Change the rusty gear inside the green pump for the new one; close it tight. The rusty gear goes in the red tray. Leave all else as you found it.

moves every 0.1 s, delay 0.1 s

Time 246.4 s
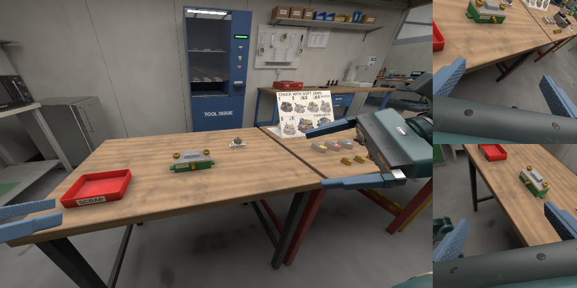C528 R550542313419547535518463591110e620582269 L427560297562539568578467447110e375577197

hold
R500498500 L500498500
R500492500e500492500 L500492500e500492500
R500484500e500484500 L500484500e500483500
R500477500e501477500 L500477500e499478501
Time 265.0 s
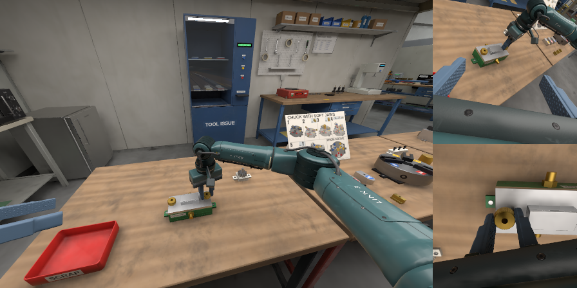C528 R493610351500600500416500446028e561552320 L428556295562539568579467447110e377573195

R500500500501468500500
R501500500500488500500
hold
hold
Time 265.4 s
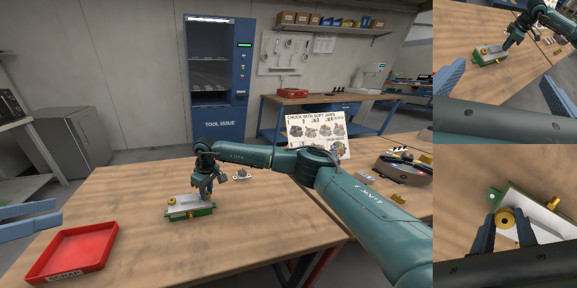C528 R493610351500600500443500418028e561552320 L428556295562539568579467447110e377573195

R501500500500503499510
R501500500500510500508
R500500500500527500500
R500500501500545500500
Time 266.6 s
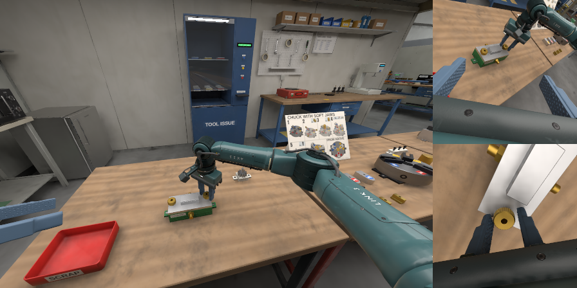C528 R493610351500600500427500568036e561554320 L428556295562539568579467447110e377573194

R500500500499555500500
R499501500500555501500
R500500500501555500500
R500500500500555500500
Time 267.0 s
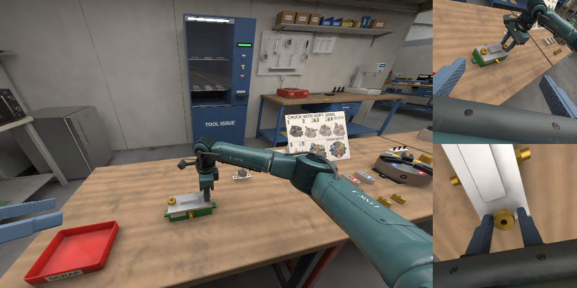C527 R491612351500600500499500600036e559558320 L427558295561539569579467448110e376575194

R500500500500554501500
R500500500500554501500
R500500500500555500500
R500500500500555500500
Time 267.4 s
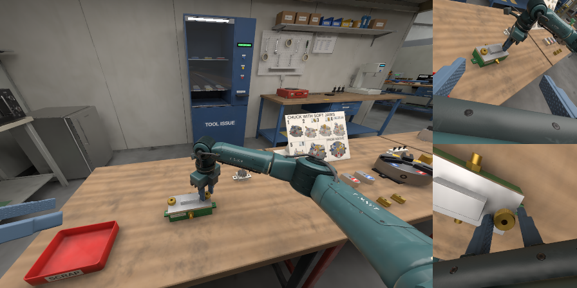C527 R491612351500600500572500569036e559560320 L427558295561539569579467448110e376575194

R500500500500555500500
R500500500500555501500
R499500500500555501500
R500500500500555500500
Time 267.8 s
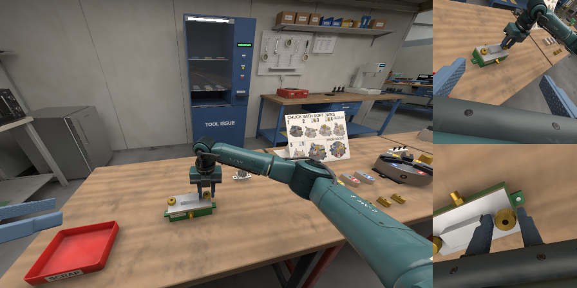C527 R491612351499600500600501494036e559562320 L427558295561539569579467448110e376575194

R500500500500554500500
R500500500500554500500
R500500500500555500500
R500500500500555501500
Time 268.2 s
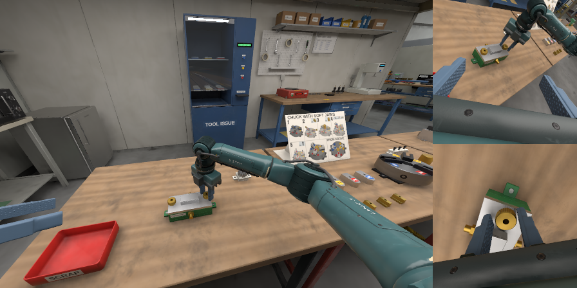C527 R491612351500600500564500423036e558564319 L427558295561539569579467448110e376575194

R499500500500555501500
R500500500500552500464e496510497
R500500500500535500500
R500500500500516500500
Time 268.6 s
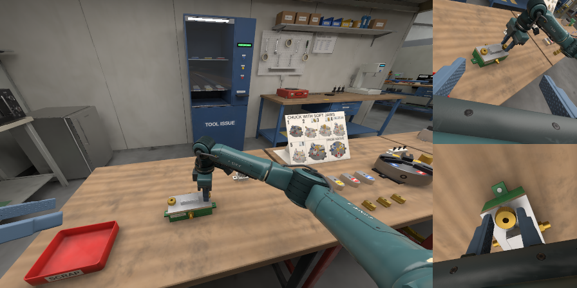C528 R493610351500600500492500400031e559566317 L428556295562539568579467447110e377573195

R500500501500505500500
hold
hold
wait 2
R500500501500477500500
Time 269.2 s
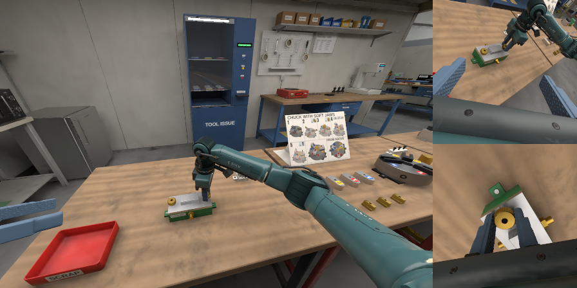C528 R493610351500600500484500401028e559567317 L428556295562539568579467447110e377573195

R500500501500454500500
R500500501500444500500
R500500501500443500500
R500500502500443500500
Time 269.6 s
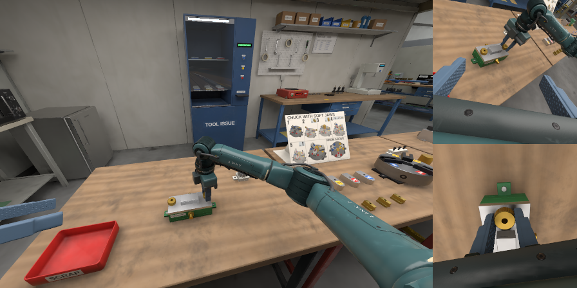C528 R493610350500600500546500411028e559565318 L428556295562539568579467447110e377573195

R500500502501443499500
R500500502501444499500
R500500502500444500500
R500500502500443500500
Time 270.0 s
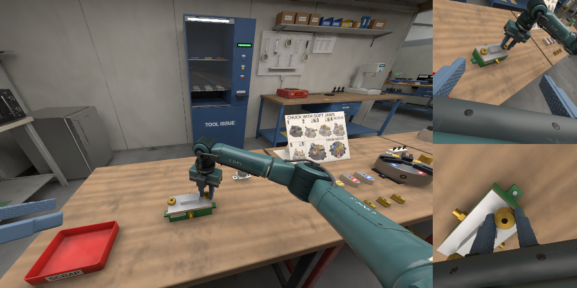C528 R493610350500600500596500474028e560562319 L428556295562539568579467447110e377573195

R500500502501443499500
R499500502501443500500
R499500502501443500500
R499500502501443500500
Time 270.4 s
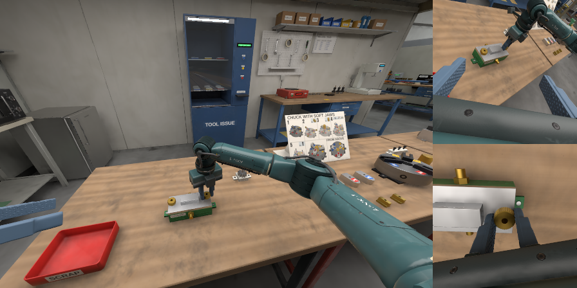C528 R493610350500600499584501554028e561559319 L428556295562539568579467447110e377573195

R499500502501443500500
R499500502501443500500
R499500502501443500500
R499500501501443500500
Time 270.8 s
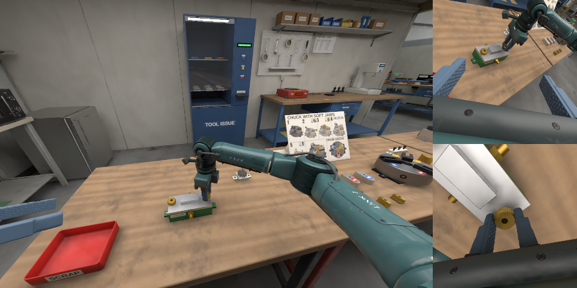C528 R493610351500600499516501599028e561557319 L428556295562539568579467447110e377573195

R499500501501443500500
R499500501501443500500
R499500501501443500500
R499500501501443500500
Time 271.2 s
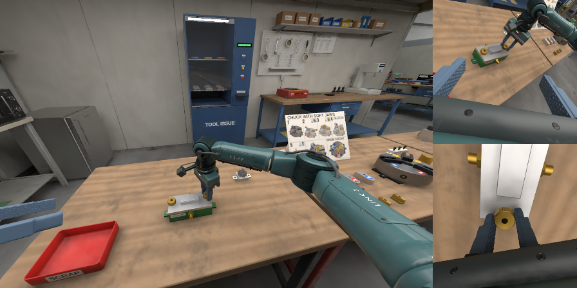C528 R493609351500600499437501578028e561555320 L428556295562539568579467447110e377573195

R499500501501444500500
R499500500501444500500
R499500500501444500500
R500500500500444500500
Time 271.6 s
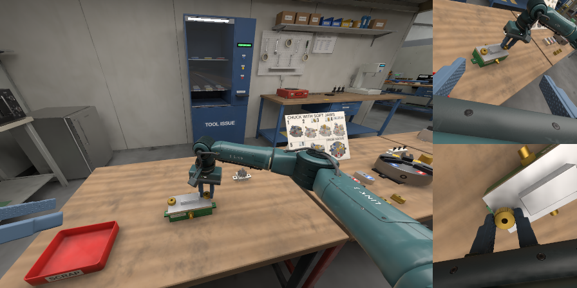C528 R493609351500600500400500505028e561553320 L428556295562539568579467447110e377573195

R500500500500444500500
R500500500500444500500
R500500500500448500500
R500500500500468500500
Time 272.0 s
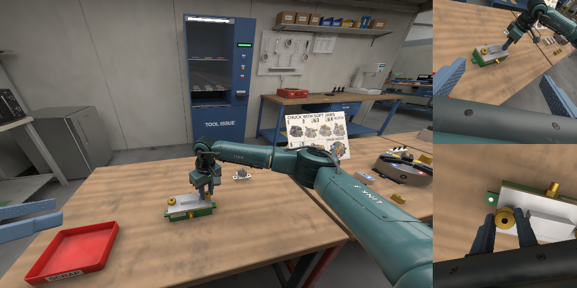C528 R493609351500600500429500430028e561552320 L428556295562539568579467447110e377573194

R500500501500488500500
hold
hold
R501500501500504500510
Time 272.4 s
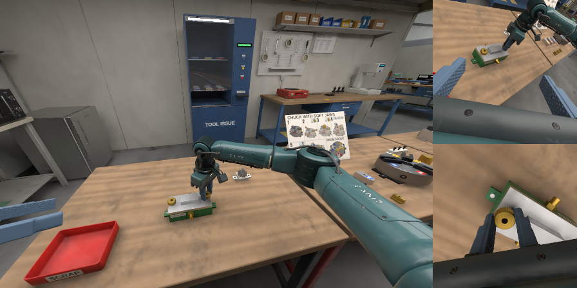C528 R492609351500600500444500417028e561552320 L428556295562539568579467447110e377573195

R501500501500510500508
R500500500500527500500
R500500500500545500500
R500500500500553500500
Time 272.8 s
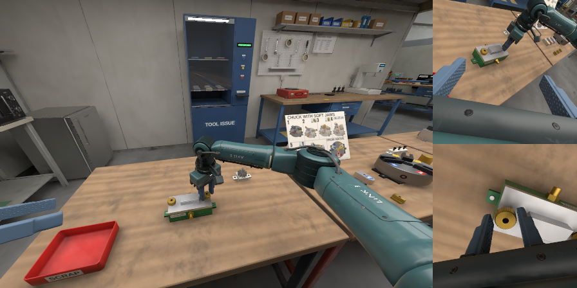C528 R493609351500600500422500437036e561552320 L428556295562539568579467447110e377573194

R500501500500554500500
R500501500500555500500
R500500500500555500500
R500500500500555500500
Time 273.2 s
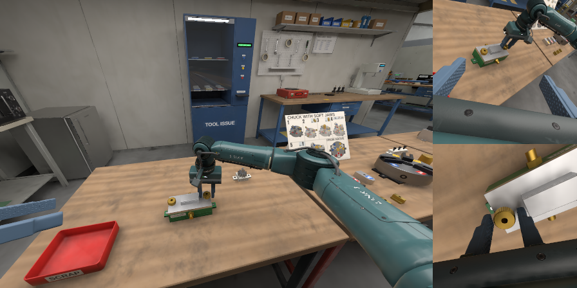C528 R493609351500600500401500513036e561553320 L428556295562539568579467447110e377573194

R500500500500555501500
R500500500500555501500
R500500500500555500500e500506499
R500500500500555500500
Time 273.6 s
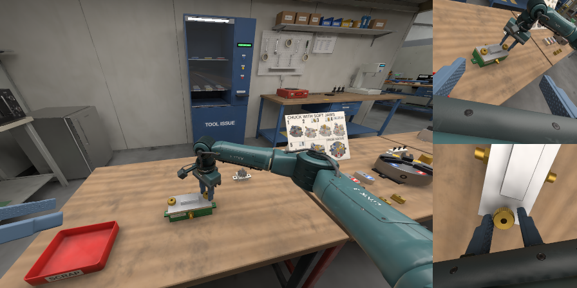C528 R493609351500600500442500582036e561554320 L428556295562539568579467447110e377573194

R499500500500554500500
R500500500500554500500
R500500500500555500500
R500500500500555500500
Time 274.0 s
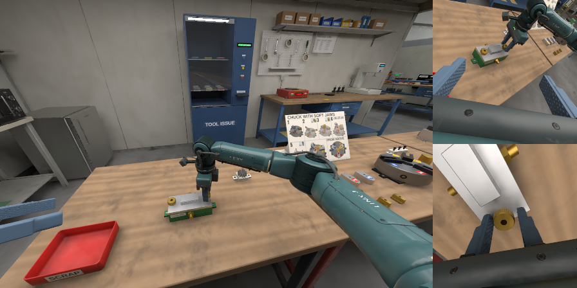C528 R493609351500600500520500598036e561556320 L428556295562539568579467447110e377573195

R500500500500555500500
R500500500501555500500
R500500500501555500500
R499500499500555501500
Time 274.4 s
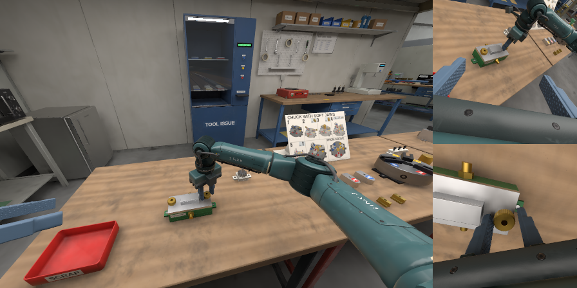C528 R493609351500600500585500552036e561558319 L428556295562539568579467447110e377573195

R499500500500555501500
R500500500500554500500
R500500500500554500500
R500500500500555500500e498509498
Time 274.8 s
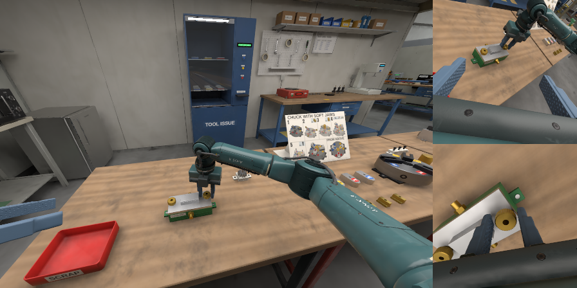C528 R493609351500600500596500474036e560560319 L428556295562539568579467447110e377573195

R500500500500555501500
R500500500500555501500
R500499500500555500500
R500500500500555500500
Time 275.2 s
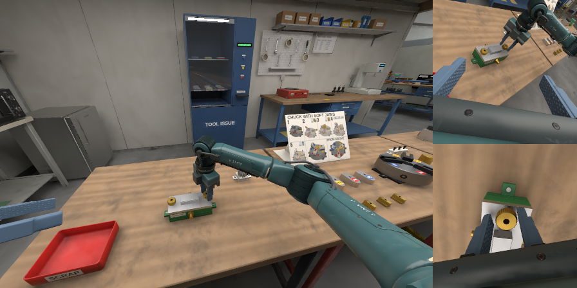C527 R491611351500600500547500412036e558565319 L427558295561539569579467448110e376575194

R500500500500551500464
R500500500500535500500
R500500501500517501500
hold
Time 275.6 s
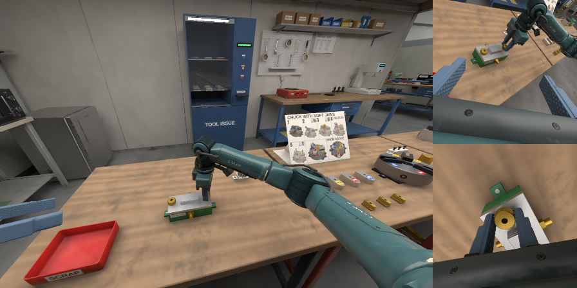C527 R491611351500600500487500401029e557568319 L427558295561539569579467448110e376575194

R500500501501501500500
hold
hold
R500500502500477500500
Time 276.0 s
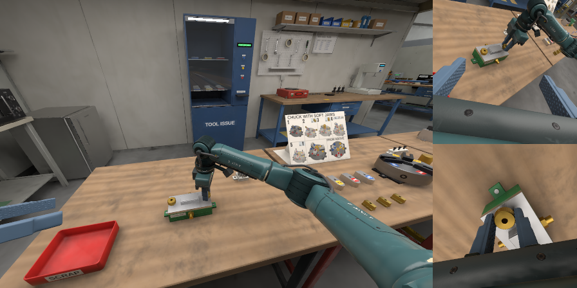C527 R491611351500600500484500401028e557568318 L427558295561539569579467448110e376575194

R500500501500453500500
R500500502501444500500
R500500502501444500500
R500500502501443500500
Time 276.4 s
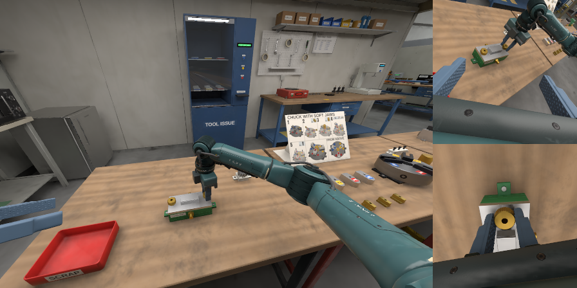C527 R491611351500600499546500411028e558566319 L427558295561539569579467448110e376575194

R500500502501443499500
R500500502501443500500
R500500502501443500500
R500500502501443500500
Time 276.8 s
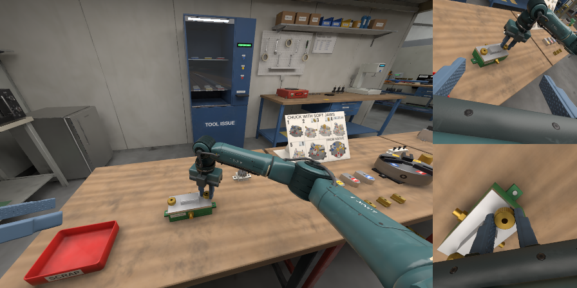C527 R491611351500600499597500475028e559563320 L427558295561539569579467448110e376575194

R500500502501443500500
R499500502501443500500
R499500502501443500500
R499500502501443500500
